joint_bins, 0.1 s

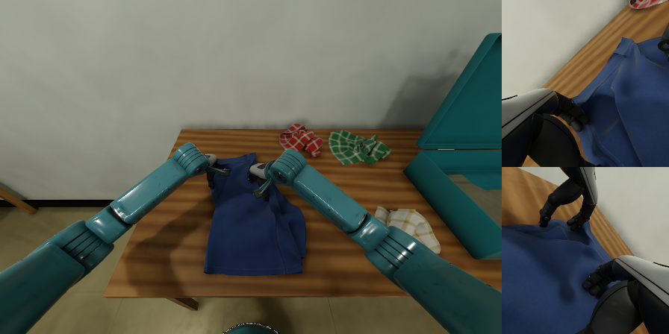R joints 52 14 -49 93 25 -74 23, 564 -27 19, 0 0 -100, 88 48 0, 74, tips 15 2 125, 21 92 125, 5 92 125. L joints 54 22 -49 89 18 -77 48, 616 141 16, 2 0 -100, -100 -4 -2, 62, tips 15 -8 124, 21 -86 125, 4 -85 125. Torso joints 225. Base. Head 0 46. Camera 183 0 520, 70 0 -72, 0 -100 0

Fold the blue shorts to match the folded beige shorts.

127 131 129 129 130 129 126 199 128 128 128 128 128 128 128 128 128 128 128 128 127 128 128 128 158 128 128 128 128 128 128 128 128 128 128 128 128 128 128 128
